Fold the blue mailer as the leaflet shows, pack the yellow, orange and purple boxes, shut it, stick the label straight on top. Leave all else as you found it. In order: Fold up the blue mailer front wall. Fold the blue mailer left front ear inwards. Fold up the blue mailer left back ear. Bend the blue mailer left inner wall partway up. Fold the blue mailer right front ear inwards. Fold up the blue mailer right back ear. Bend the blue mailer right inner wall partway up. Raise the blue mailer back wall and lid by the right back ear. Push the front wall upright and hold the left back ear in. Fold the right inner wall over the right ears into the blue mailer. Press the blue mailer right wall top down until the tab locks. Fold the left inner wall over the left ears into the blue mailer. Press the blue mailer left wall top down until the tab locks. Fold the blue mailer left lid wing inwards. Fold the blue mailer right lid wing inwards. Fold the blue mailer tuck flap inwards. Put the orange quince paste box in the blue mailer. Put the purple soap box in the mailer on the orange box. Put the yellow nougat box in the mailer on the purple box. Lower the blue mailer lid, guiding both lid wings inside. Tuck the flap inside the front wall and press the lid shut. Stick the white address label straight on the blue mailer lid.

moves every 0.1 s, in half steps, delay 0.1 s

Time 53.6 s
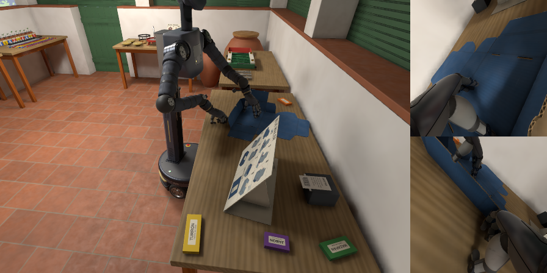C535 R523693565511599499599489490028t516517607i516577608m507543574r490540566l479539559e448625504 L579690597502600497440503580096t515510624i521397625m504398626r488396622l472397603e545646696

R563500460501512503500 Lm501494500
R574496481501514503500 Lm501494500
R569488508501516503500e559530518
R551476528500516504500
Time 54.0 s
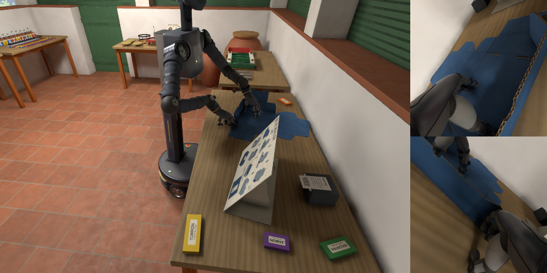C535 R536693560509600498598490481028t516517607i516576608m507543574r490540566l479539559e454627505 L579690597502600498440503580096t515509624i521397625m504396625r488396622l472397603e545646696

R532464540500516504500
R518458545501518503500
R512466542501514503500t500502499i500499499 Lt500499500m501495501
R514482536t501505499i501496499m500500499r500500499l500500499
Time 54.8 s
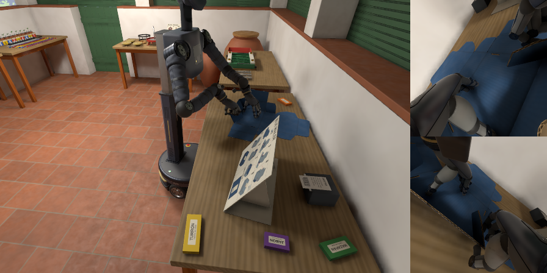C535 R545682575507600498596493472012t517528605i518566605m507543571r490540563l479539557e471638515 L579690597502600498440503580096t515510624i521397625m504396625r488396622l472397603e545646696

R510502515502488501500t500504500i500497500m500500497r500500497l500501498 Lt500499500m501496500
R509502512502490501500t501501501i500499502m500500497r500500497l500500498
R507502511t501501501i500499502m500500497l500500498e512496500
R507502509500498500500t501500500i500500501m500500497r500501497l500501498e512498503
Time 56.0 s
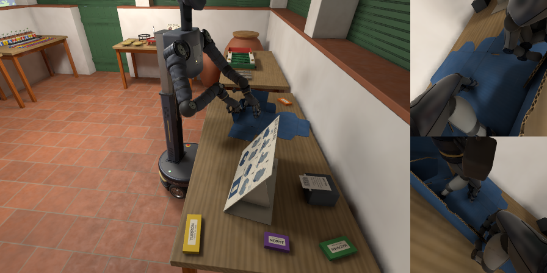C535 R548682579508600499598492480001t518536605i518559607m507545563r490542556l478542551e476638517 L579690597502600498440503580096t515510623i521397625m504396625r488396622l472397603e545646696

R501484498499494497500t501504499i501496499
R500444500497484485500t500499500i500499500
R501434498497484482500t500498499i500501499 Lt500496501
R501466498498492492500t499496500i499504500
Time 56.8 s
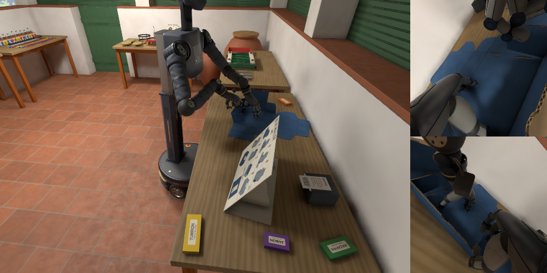C535 R548672580517599498598483489021t516522607i517572607m507543569r490541560l478541554e474635513 L579690597502600498440503580096t515509623i521397625m504395625r488396622l472397603e545646696

Rr500499505l500500503 Lm501498501
Rt501499500l500500502
Rm500500501r500500502
R511502490500496500500l501500501
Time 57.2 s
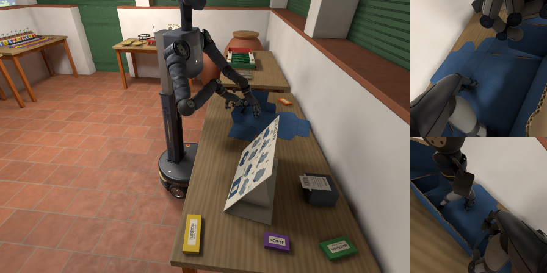C535 R548672580517599498598483489028t515517607i516577607m507543573r490540565l478540558e474635513 L579690597502600498440503580096t515509623i521397625m504395625r488396622l472397603e545646696

R533496464500484504500l501500501 Lm501499501
R556490436500474507500
R563488424500470507500e500424449
R563490421500468507500
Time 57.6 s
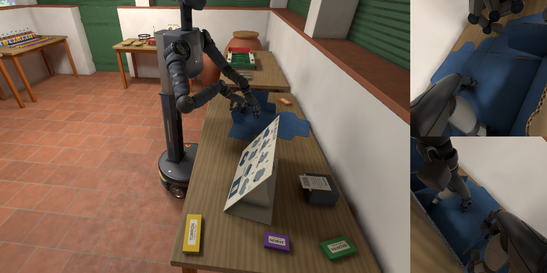C535 R556670570514599499599486503027t516517607i516577607m507543574r490540566l479539559e474628508 L579690597502600498440503580096t515509623i521397625m504396625r488396622l472397603e545646695

R563496421501468505500
R563504424502468504500
R564518426502470504500 Lm501499501
R563530428501472503500
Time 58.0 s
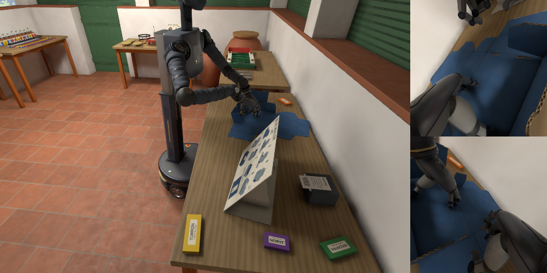C535 R569670554510600503596490527027t516517607i516577607m507543574r490540566l479539559e475614500 L579690597502600498440503580096t515509623i521397625m504396625r488396622l472397603e545646696

R562542434500476500500
R560550440501478498500
R559560447500480500500
R558562453500482500500 Lm501500501
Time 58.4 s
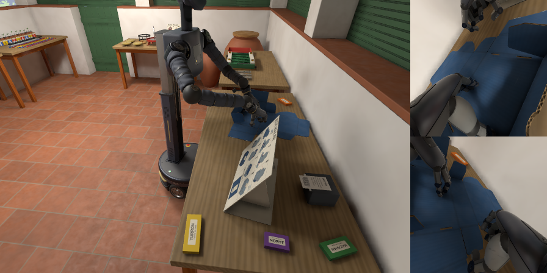C535 R582679540509600505589490544027t516517607i516577607m507543574r490540566l479539559e483611502 L579690597502600498440503580096t515509623i521397625m504396625r488396622l472397603e545646696

R547558463501484498500
R535546472499490497500
R519526483498494499500
hold
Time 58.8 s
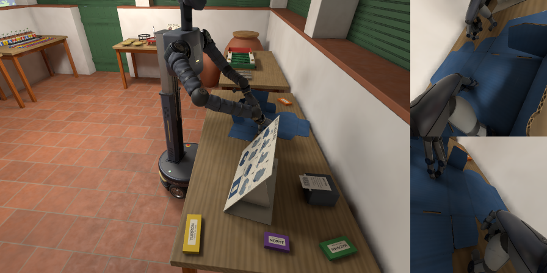C535 R591690533509599506584489552027t516517607i516577607m507543574r490540566l479539559e493619509 L579690597502600498440503580096t515509623i521397625m504396625r488396622l472397603e545646696

R502504497 Lm501500502
hold
R504508500
R507524504
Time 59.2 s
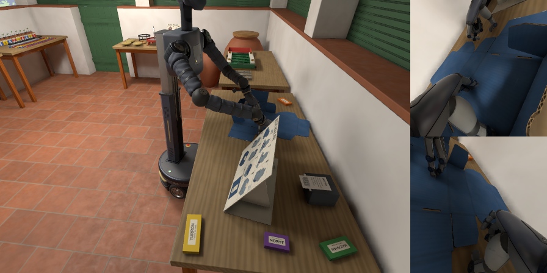C535 R591690532509599506584489553027t516517607i516577607m507543574r490540566l479539559e494619510 L579690597502600498440503580096t515509623i521397625m504396625r488396622l472397603e545646695

R508534507
R508526510500502500500
R509510512
R508508514 Lm501500501
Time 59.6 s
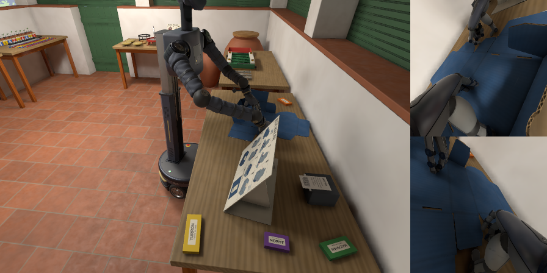C535 R592694534509599506585489552027t515517607i516577607m507543574r490540566l479539559e495622513 L579690597502600498440503580096t515509623i521397625m504396626r488396622l472397603e545646696

R507506511501500498500
R504502509510498487500t501500500
R501496505520498474500
R500494504521500468500
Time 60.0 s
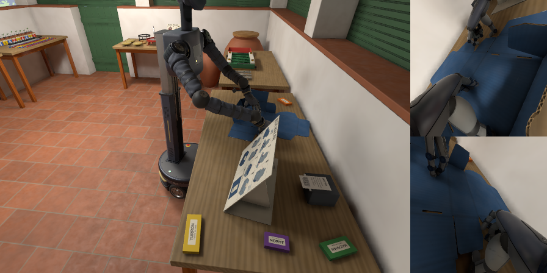C535 R592694536516598510583481552029t514516607i516577607m507543574r490540566l479539559e494623513 L579690597502600498440503580096t515509623i521397625m504396625r488396622l472397603e545646695

R500492504521500468500
R501490505521500468500t503502499
R501486505520500470500t504502498
R502478508517500475500
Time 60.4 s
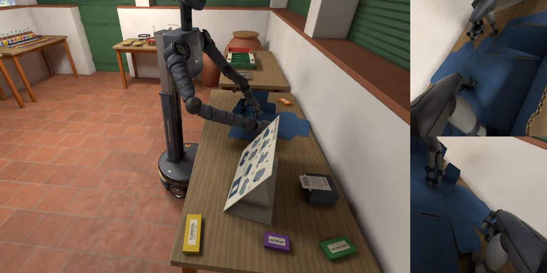C535 R592690536538589523576455548029t514516607i516577607m507543574r490540566l479539559e484633515 L579690597502600498440503580096t515509623i521397625m504396625r488396622l472397603e545646696

R506472513514500480500t505502499e483518509 Lm502500501
R512464523
R517460535502500501500t505501499
R522464545498500508500
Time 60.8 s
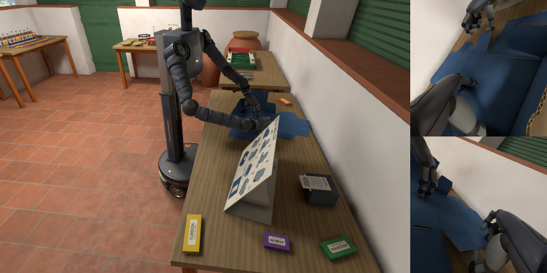C535 R593682537548583529570444544027t515518606i516577607m507543574r490540566l479539559e480636516 L579690597502600498440503580096t515509623i521397625m503396625r488396622l472397603e545646696

R528474556496500511500
R537488568492500518500t505498500
R546508576486500524500t504497501 Lt501497500
R547530578485500526500t502495501e590442513 Lm503501501
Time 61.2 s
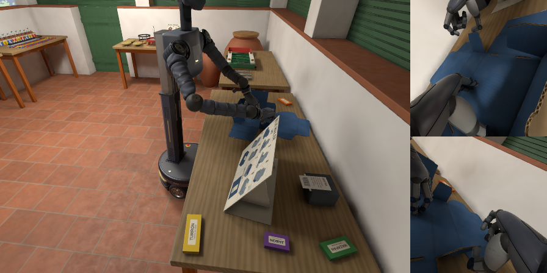C535 R599674548538589524576455547023t519522605i516577607m507543574r490540566l479539559e486627511 L579690597502600498440502580096t515508623i521397625m503395625r488396622l472397603e545646695

R541536573487500522500t500495501 L499524502504502505500
R530532559
R522542550498502503500t499498500 L495522501t500497501
R517552538t498499500 L496522500504502505500m501501502
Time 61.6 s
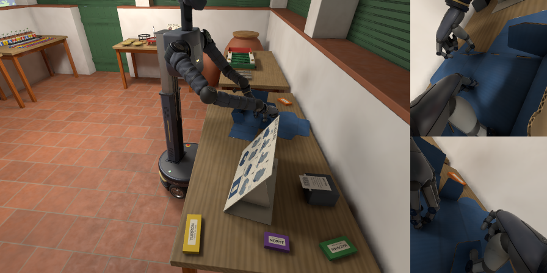C535 R606683563526595517581469550029t519516607i516577607m507543574r490540566l479539559e503619517 L579690597502600498440502580096t516508623i521397625m505395625r488396622l472397603e545646695

R515550525t498499500 Lt500497501
R509536512t498500499 Lt500495502i500504501m501503501
R505520503 L496524502t500484503i500510503m500506501
Rt499500499 Lt501469504i499515503m500510501
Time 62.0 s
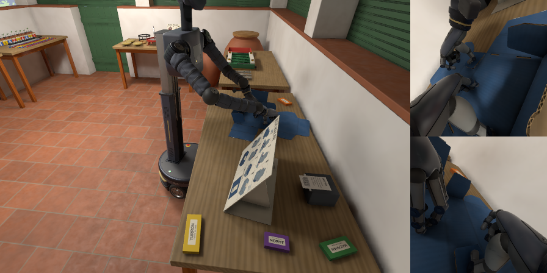C535 R608690568526595516581469550029t517516607i516577607m507543574r490540566l479539559e507624524 L579690597502600498440503580095t515508624i521401626m503396625r488396622l472397603e545646695

R503518502t499500500 Lt501478504i500507501m501507501
Rt499499500 L501524503t501487503i500501500m501505501
R504518500501498498500t499499500 L502526504t501496501i500497499m501501500
R504518500 Lt501500500i500495499
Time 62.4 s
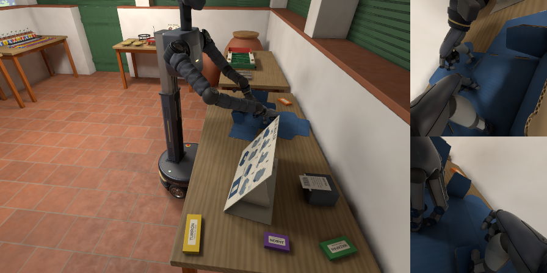C535 R608690568526595516581470550028t516517607i516577607m507543574r490540566l479539559e507624524 L579690597501600499441501580083t514500626i520406627m503398625r488396622l472397603e546646695

R504512498 Lt501503499i500495499m501500500
R500488488e493484480 Lt501504499i501495499
R494460475e486468461 Lt501505499i500497499m501499501
R487446460t499500500e473470454 Lt500504499i500497499m500497501
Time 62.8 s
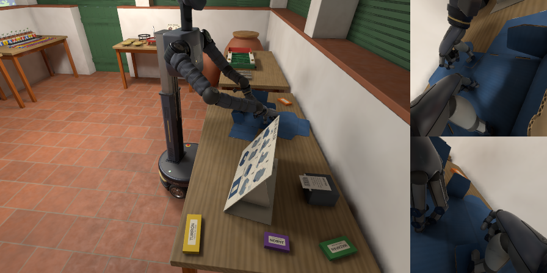C535 R608688567526595516581470550028t516517607i516577607m507543574r490540566l479539559e507622523 L579690596500600499441501580088t515503625i521400626m504400624r488396622l472397603e546646695

R479454448e468476456 Lt500504499
R477472440t501500500
R478488438 L499524506
R477508440 Lt500505499
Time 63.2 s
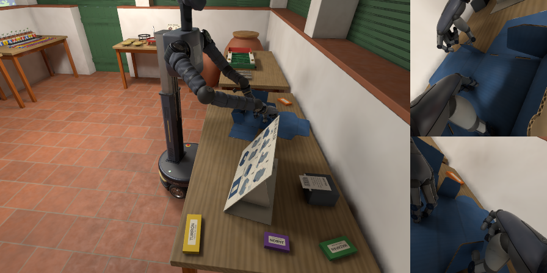C535 R602679555527595516581469550028t516517607i516577607m507543574r490540566l479539559e500617513 L579690596501600499441502580090t515504625i521398625m504400625r488396622l472397603e546646695

R480518447 Li500499500
R490514469
hold
hold
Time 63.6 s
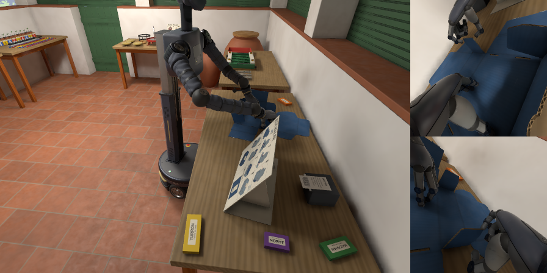C535 R599681546527595517581469550028t516516607i516577607m507543574r490540566l479539559e494620510 L579690596501600499441502580092t515505625i521397625m504400625r488396622l472397603e546646695

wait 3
R503504499
hold
hold
R498498499499500502500
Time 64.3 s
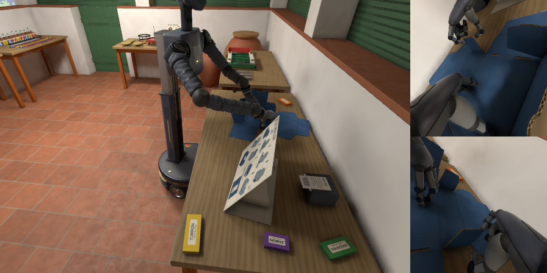C535 R599681546526595517581469550028t516516607i516577607m507543574r490540566l479539559e494620511 L579690596501600498441502580092t515505625i521397625m504400625r488396622l472397603e546646695

R479474500497494505500
R459452495495490509500
R441466475493488508500e459458460
R430492457493488508500
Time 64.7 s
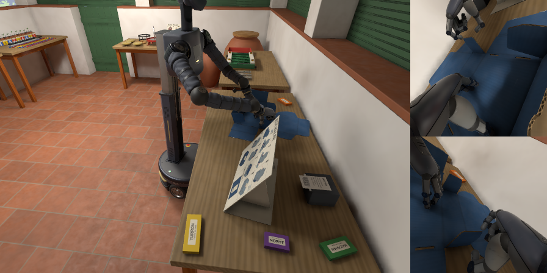C535 R594675546523596515580473554028t516516607i516577607m507543574r490540566l479539559e491615506 L579690596501600498441502580092t515505625i521397625m504400625r488396622l472397603e546646695

R426512448495488509500
R427522446496486507500
R431528448496486507500
R432536451496486507500
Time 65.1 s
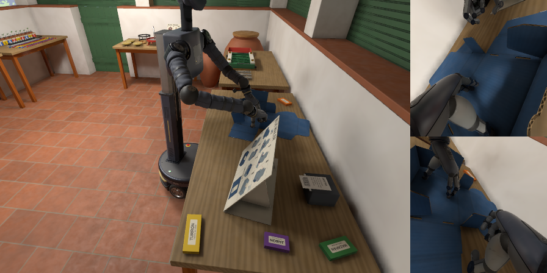C535 R577676535517598513575479563028t516516607i516577607m507543574r490540566l479539559e478611500 L579690596501600499441502580092t515505625i521397625m504400625r488396622l472397603e546646695

R433544456495482509500
R435548464493480508500
R446546482493482508500e481498496
R460540497494484506500
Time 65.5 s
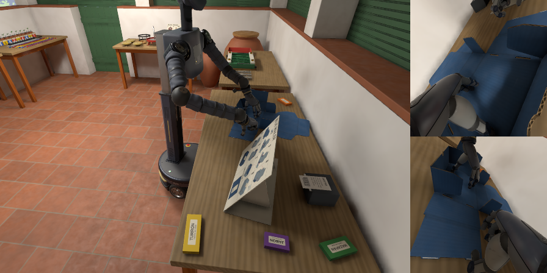C535 R561685526510599510567486573028t516516607i516577607m507543574r490540566l479539559e469612498 L579690596501600499441502580092t515505625i521397625m504400625r488396622l472397603e546646695

R481524501497490505500
hold
hold
R503502502500500500500
